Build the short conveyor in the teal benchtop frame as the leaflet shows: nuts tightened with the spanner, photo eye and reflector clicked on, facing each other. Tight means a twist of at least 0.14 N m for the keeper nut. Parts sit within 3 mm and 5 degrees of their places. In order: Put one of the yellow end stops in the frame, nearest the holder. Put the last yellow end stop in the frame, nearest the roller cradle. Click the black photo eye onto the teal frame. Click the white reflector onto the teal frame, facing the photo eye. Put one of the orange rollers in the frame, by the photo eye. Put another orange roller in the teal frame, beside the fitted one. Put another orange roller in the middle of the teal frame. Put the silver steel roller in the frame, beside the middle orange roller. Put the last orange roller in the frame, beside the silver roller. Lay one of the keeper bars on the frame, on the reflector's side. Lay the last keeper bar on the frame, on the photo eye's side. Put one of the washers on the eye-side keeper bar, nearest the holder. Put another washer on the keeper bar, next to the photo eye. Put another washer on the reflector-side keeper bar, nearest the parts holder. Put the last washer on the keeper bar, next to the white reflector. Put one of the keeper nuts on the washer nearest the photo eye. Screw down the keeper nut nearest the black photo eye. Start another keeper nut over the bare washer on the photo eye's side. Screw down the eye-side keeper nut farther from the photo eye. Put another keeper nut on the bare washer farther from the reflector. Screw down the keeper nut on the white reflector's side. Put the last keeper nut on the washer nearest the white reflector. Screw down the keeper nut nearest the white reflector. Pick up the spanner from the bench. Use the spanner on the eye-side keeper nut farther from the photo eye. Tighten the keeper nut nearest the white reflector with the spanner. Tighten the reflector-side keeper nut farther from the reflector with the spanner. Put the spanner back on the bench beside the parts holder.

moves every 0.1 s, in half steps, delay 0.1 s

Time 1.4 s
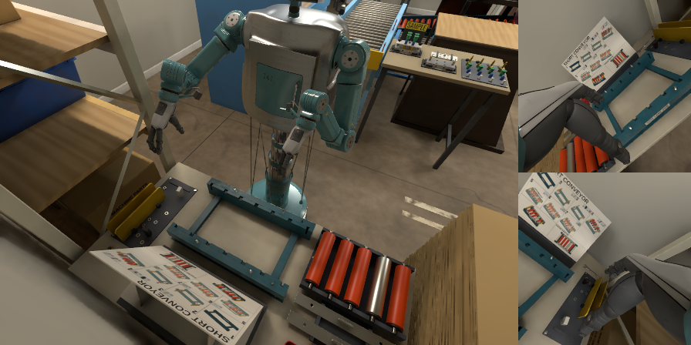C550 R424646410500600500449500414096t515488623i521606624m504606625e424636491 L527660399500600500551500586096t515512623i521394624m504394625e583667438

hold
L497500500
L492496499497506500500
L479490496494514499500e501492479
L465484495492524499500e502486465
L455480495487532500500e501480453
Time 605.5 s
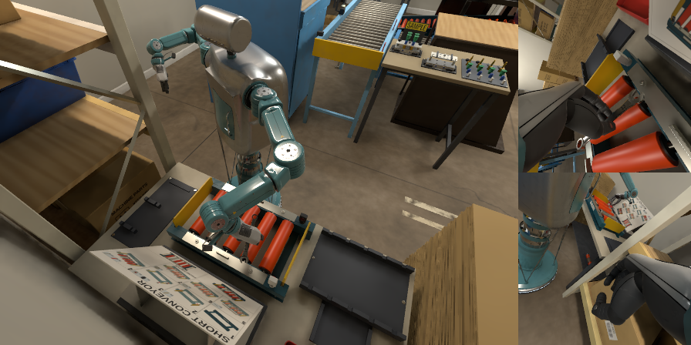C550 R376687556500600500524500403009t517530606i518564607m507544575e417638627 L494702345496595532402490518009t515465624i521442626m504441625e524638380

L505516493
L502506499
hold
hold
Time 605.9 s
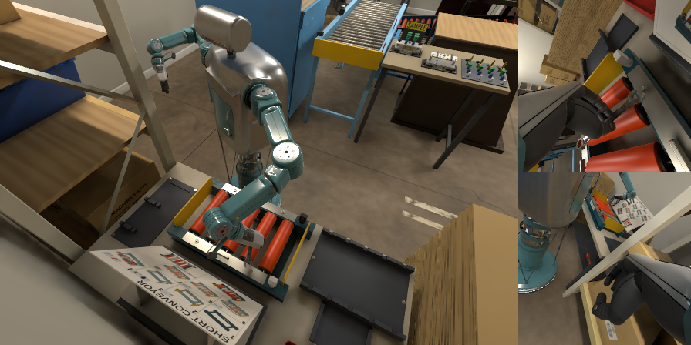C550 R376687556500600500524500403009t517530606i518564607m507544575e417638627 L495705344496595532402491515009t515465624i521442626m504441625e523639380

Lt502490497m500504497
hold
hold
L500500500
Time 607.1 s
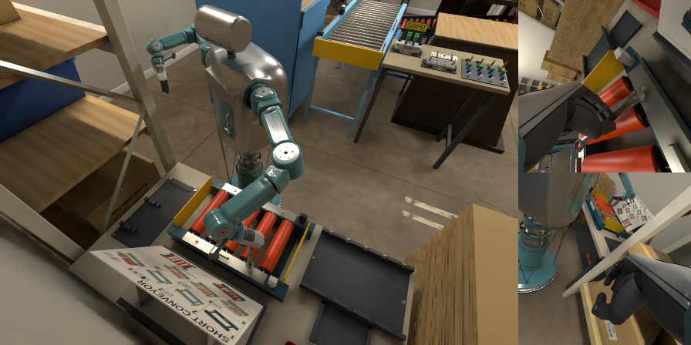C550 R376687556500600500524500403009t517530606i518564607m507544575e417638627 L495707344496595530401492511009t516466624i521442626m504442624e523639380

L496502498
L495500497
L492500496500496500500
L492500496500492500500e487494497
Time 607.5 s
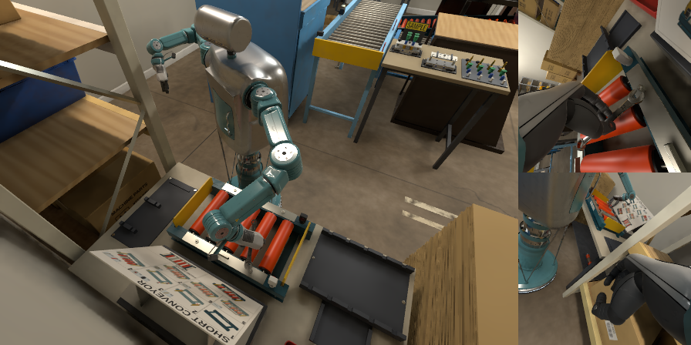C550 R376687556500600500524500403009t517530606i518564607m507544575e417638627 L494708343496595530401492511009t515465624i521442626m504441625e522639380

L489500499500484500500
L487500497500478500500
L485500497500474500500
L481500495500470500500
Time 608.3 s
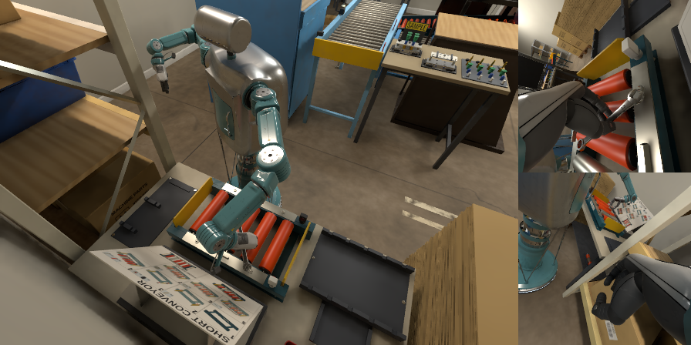C550 R376687556500600500524500403009t517530606i518564607m507544575e417639627 L487708341485595526403492475009t515466624i521442626m504441625e512640378

L492500493500482500500
L498500494500488500500
hold
L503500497
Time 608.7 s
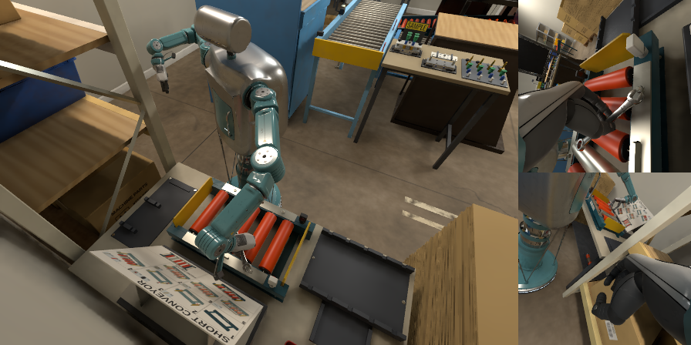C550 R376687556500600500524500403009t517530606i518564607m507544575e417639627 L486708340482595525407492463009t514466624i521442625m504441625e508641378

hold
L503502497
hold
hold
L502500496
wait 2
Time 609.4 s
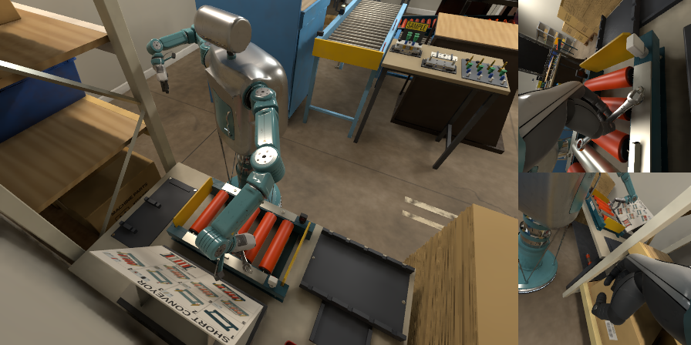C550 R376687556500600500524500403009t517530606i518564607m507544575e417639627 L486708340482595525407492463009t514466624i521442625m504441625e508642378

hold
L503498500507498499500
L504494502513498500500
L507488505511508501500
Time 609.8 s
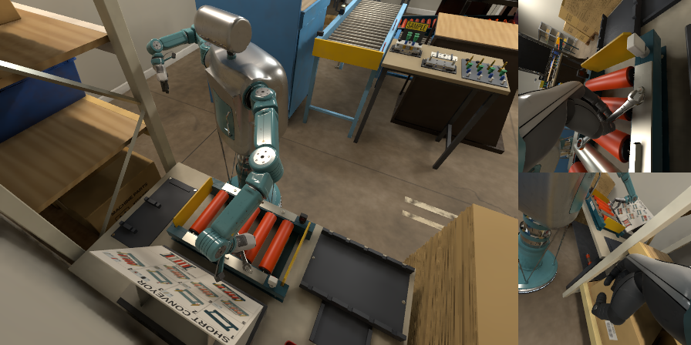C550 R376687556500600500524500403009t517530606i518564607m507544575e417639627 L486708341482594528408494462009t514466624i521442625m504441625e506642378

L512484508506520501500
L519488508500530500500
L524494504500536500500
L524498504500538500500
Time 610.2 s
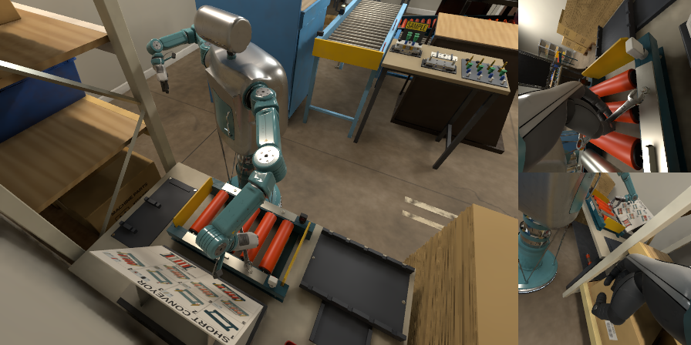C550 R376687556500600500524500403009t517530606i518564607m507544575e417639627 L489705342487593533403494477009t514466624i521442625m504441625e509641378

L522500502500536500500t503489497m500504498
L520500502500530500500
L515500503500524500500
L511500501500516500500
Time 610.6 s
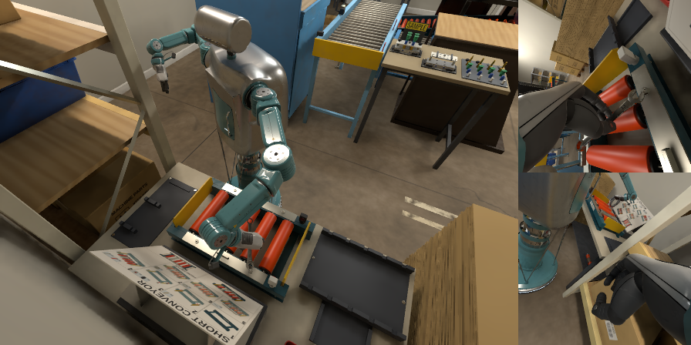C550 R376687556500600500524500403009t517530606i518564607m507544575e417639627 L494705343495593535400494501009t516466625i521442626m504442625e516639379

L506500501500510500500
L503500500
hold
hold
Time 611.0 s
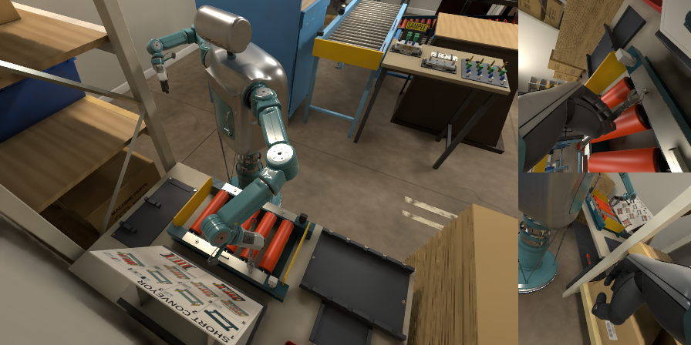C550 R376687556500600500524500403009t517530606i518564607m507544575e417639627 L495705343498593536400494508009t516466625i521442626m504442625e519639379

Lt500489497
hold
hold
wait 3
L500502503499502498500e500492500
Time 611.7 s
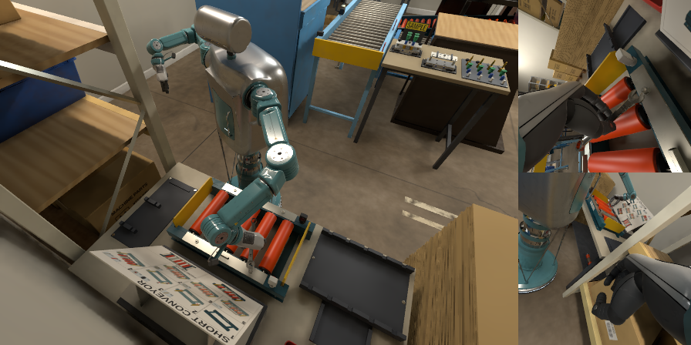C550 R376687556500600500524500403009t517530606i518564607m507544575e417639627 L495705343498593536400494508009t515466625i521442626m504442625e519639379

L498504507497502497500
L497506505
L498508501
L499506498
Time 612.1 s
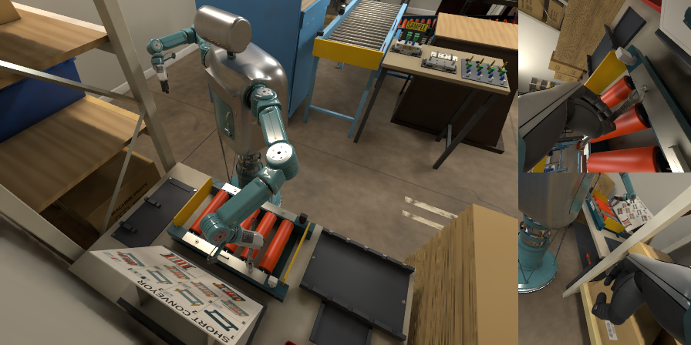C550 R376687556500600500524500403009t517530606i518564607m507544575e417639627 L495706344499594535400496509009t515466625i521442626m504442625e518638379

L497504497
L497502497
L496502495
L493502495500496500500
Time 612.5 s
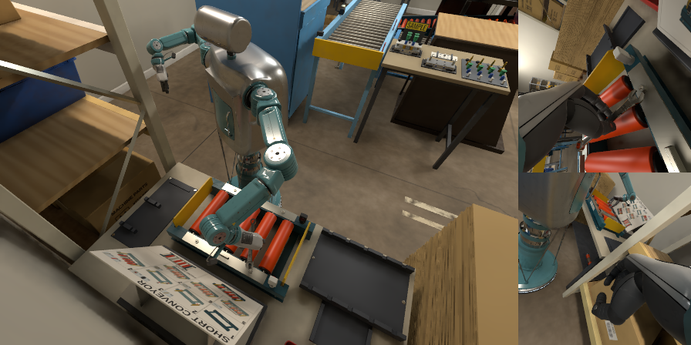C550 R376687556500600500524500403009t517530606i518564607m507544575e417639627 L495707343499594535400496509009t515466625i521442626m504442625e517639379

L490502498500492500500
L487500497500486500500
L487498497500480500500
L485498497500472500500
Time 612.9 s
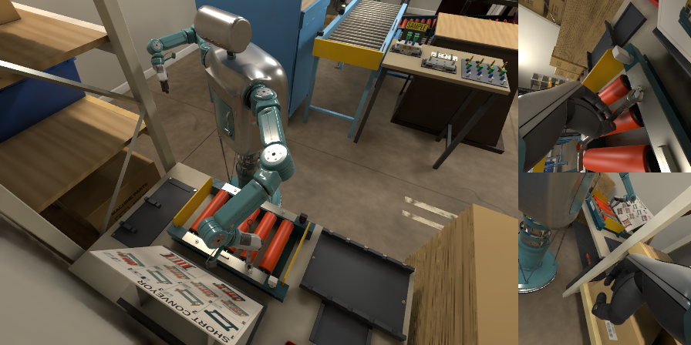C550 R376687556500600500524500403009t517530606i518564607m507544575e417639627 L493708342497594535400496503009t515466625i521442626m504442625e514639378

L482500497500468500500
L481500495500468500500
L481500492500468500500
L485500491500470500500
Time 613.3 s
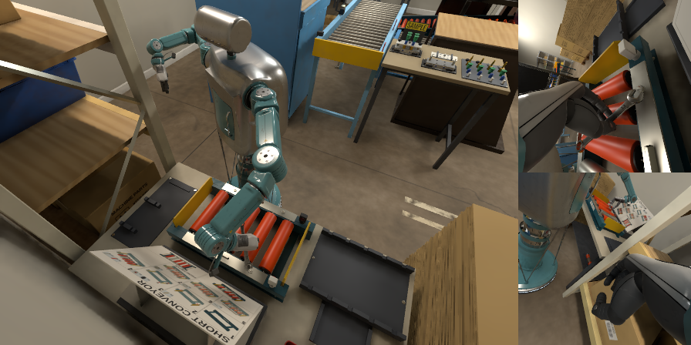C550 R376687556500600500524500403009t517530606i518564607m507544575e417639627 L489707342490594533402496481009t515466625i521442626m504442625e508641378

L489500493500476500500
L493500495500482500500
L496500495500488500500
L499500496
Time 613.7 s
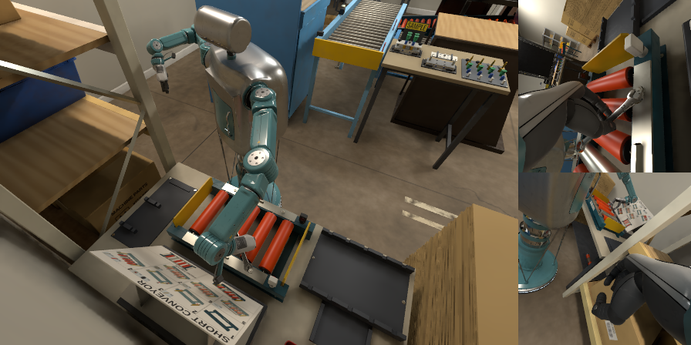C550 R376687556500600500524500403009t517530606i518564607m507544575e417639627 L486708340484594531407496463009t515466625i521442626m504442625e502643378

hold
L502500499
hold
hold
hold
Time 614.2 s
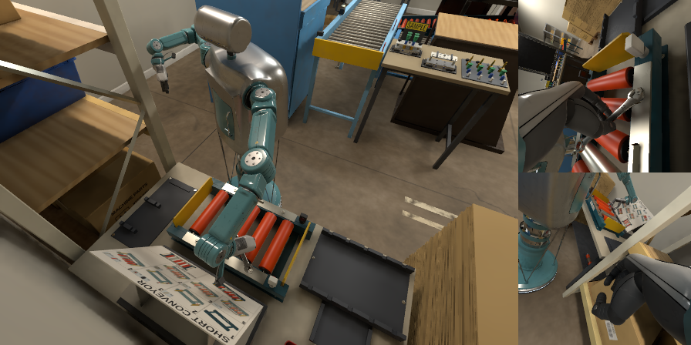C550 R376687556500600500524500403009t517530606i518564607m507544575e417639627 L486708339483594531408496461009t515466625i521442626m504442625e500644378

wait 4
L504502499494502502500
L507504497488502504500
L509504495489502506500
L507504497
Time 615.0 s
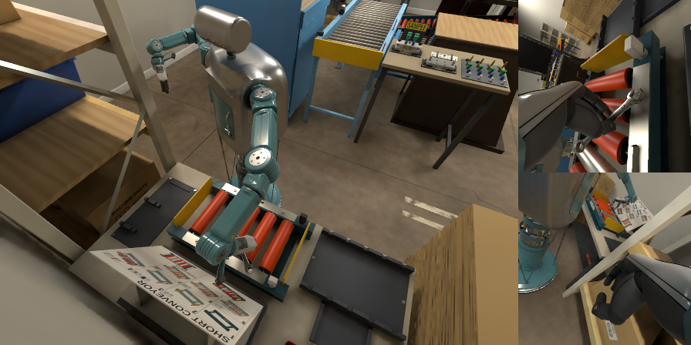C550 R376687556500600500524500403009t517530606i518564607m507544575e417639627 L487708339482595527408493462009t515466625i521442626m504442625e505643378

L507502499500508500500
L508500501500516500500
L513500503500522500500
L514500504500526500500
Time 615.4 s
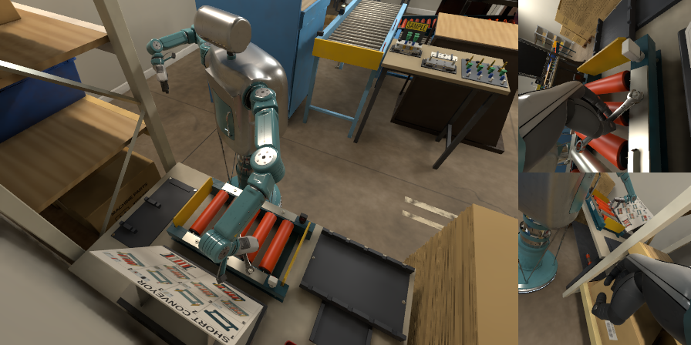C550 R375687556500600500524500403009t517530606i518564607m507544575e417639627 L488709339482595526406491468009t515466625i521442626m504442625e508642378

L514500504500528500500t500489496i499508497m501502499
L515500503500528500500
L516500500500528500500
L514500501500528500500
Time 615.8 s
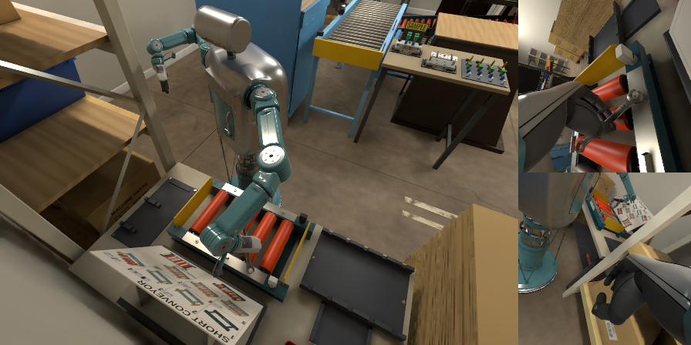C550 R376687556500600500524500403009t517530606i518564607m507544575e417639627 L492709340488595529401491487009t515466624i520442625m505442625e514641378

L513500500500524500500
L513500500500520500500
L507500499500512500500
hold
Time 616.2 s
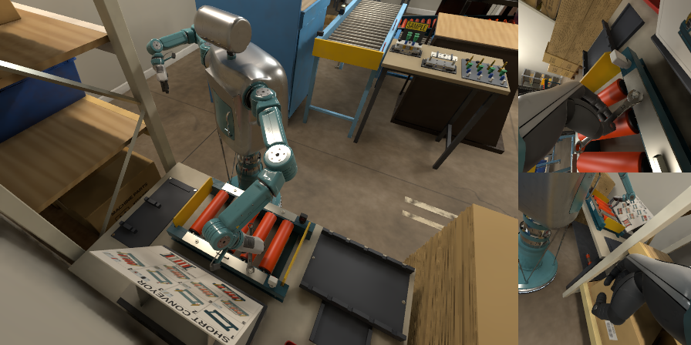C550 R376687556500600500524500403009t517530606i518564607m507544575e417639627 L494709340493595531401491505009t515466624i520442625m505442625e518640379

hold
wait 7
L503500500
hold
hold
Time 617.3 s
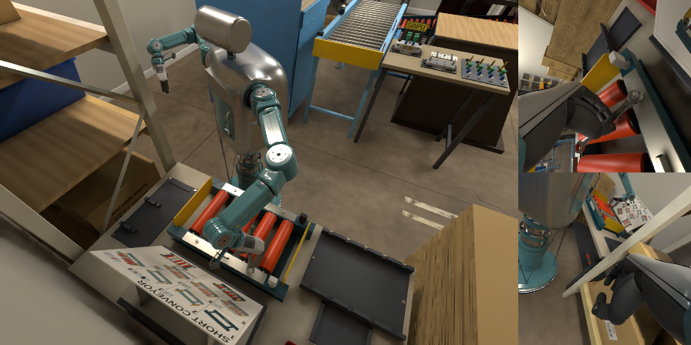C550 R376687556500600500524500403009t517530606i518564607m507544575e417639627 L495709340494595531401491507009t515466624i520442625m505442625e518640379

hold
L503498500500508500500
L507500499500516500500
L512500498500520500500
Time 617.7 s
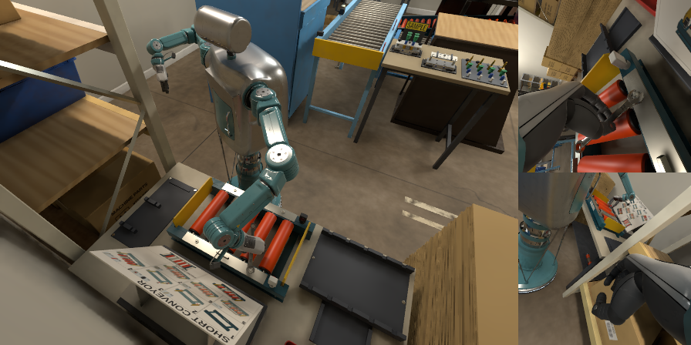C550 R376687556500600500524500403009t517530606i518564607m507544575e417639627 L495709340494595531401491509009t515466624i520442625m505442625e519640379

L512500498500522500500m500501500e515490503
L512500498500520500500
L510498497500518500500
L506500498500512500500
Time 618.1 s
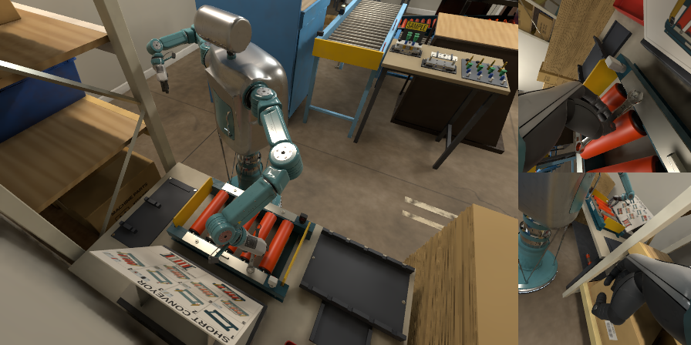C550 R376687556500600500524500403009t517530606i518564607m507544575e417639627 L498709339499595532403491523009t515466624i520442625m505442625e522639380

hold
hold
hold
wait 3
L506500498500508500500
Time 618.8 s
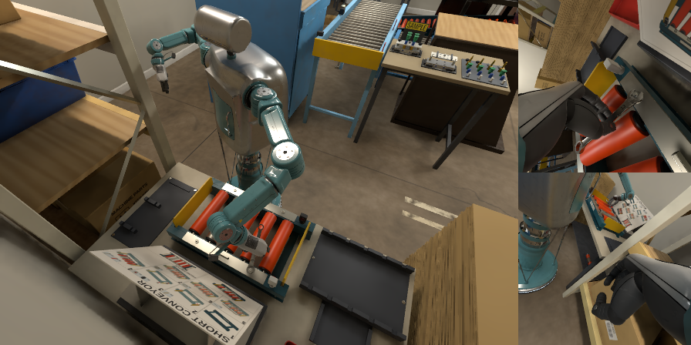C550 R376687556500600500524500403009t517530606i518564607m507544575e417639627 L498709339501595532404491528009t515466624i520442625m505442625e523638380

L510500497500516500500
L512500496500520500500
L512500496500522500500
L512500496500524500500
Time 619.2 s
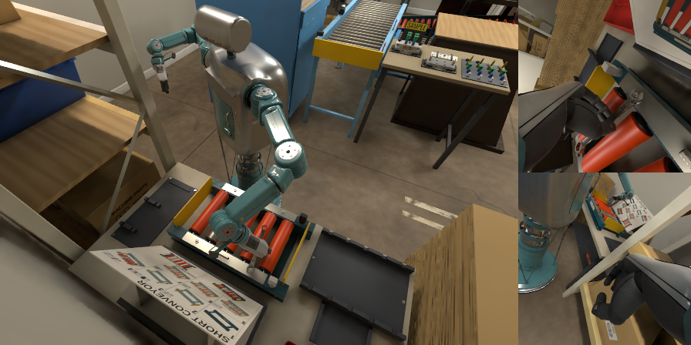C550 R376687556500600500524500403009t517530606i518564607m507544575e417639627 L500709339505595532408492539009t515466624i520442625m505442625e525638381

L513500494500524500500
L512500493500522500500
L509500495500520500500
L505498496
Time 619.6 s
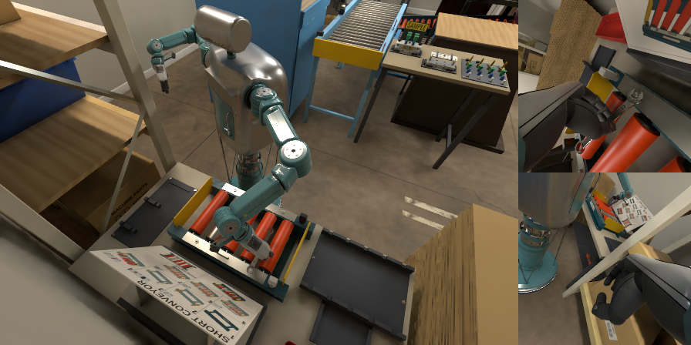C550 R376687556500600500524500403009t517530606i518564607m507544575e417639627 L502709337510595530416492553009t515467624i520442625m505442625e529638382

L503498497500504500500
hold
hold
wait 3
L500500500498490501500
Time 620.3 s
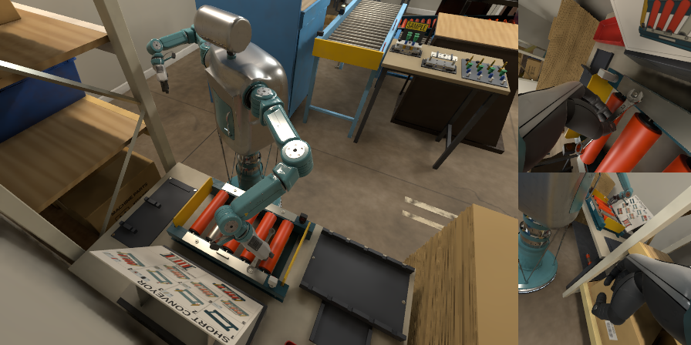C550 R376687556500600500524500403009t517530606i518564607m507544575e417639627 L503709337511595530418492557009t515467624i520442625m505442625e530638382

L497500503500482503500
L495500504501484502500
hold
L498498504500496500500
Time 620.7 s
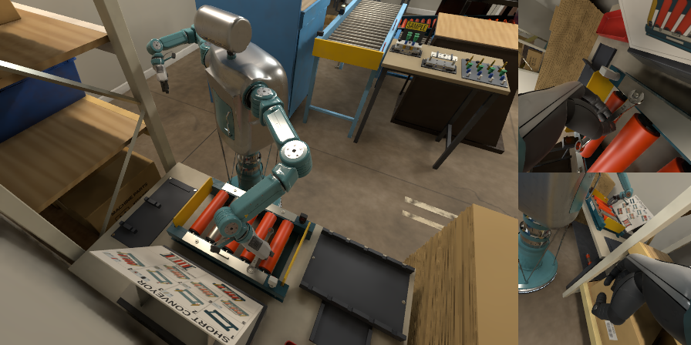C550 R376687556500600500524500403009t517530606i518564607m507544575e417639627 L502709338507595531413491549009t515466624i520442625m505442625e529638382

L499496508
L500496510500498500500
L500496510500498500500
L500496510
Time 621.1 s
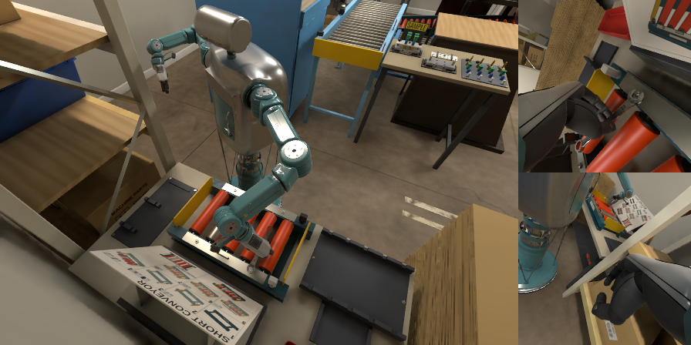C550 R376687556500600500524500403009t517530606i518564607m507544575e417639627 L502708339507595531412491547009t514466624i520442625m505441625e530638382

L500496510500498500500
L501496507
hold
hold
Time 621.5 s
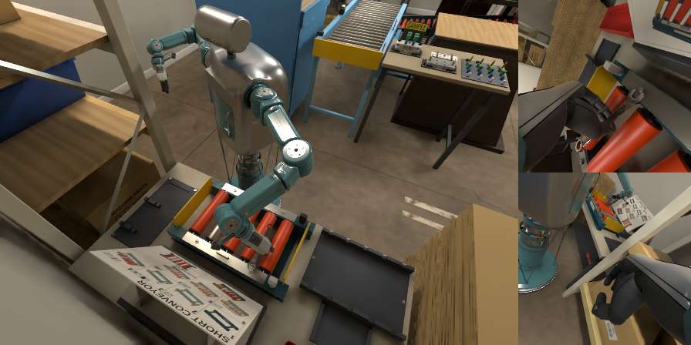C550 R376687556500600500524500403009t517530606i518564607m507544575e417639627 L502708341506595531412491546009t514466624i520442625m505441625e531638382

hold
L498482501
L494466505
L476468514500504500500
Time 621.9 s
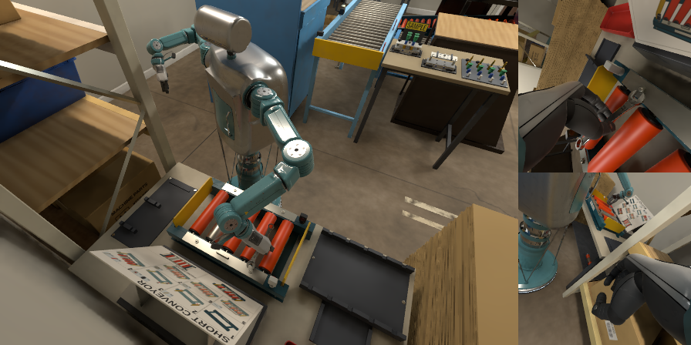C550 R376687556500600500524500403009t517530606i518564607m507544575e417639627 L502706341506595531412491546009t514466624i520442625m505441625e531638382

L456480525502506499500t502489497i501507498m499503499
L435488534502510499500
L425494540501512502500
L423498542501512502500
